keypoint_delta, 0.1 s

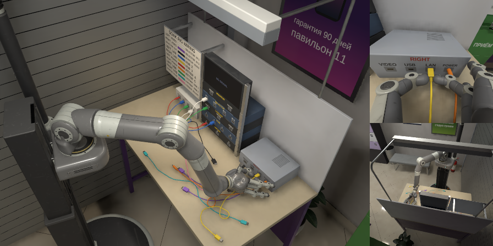R 337 1296 989, 80 38 45, 50 -3 -87, 8, tips 0 -17 158, 30 94 177, 0 14 160, -30 94 177. Camera 1338, 0 69 73, 100 0 0

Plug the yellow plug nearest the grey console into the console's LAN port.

R503500502504500494496501507t500501500i500500500m500499500r500500500
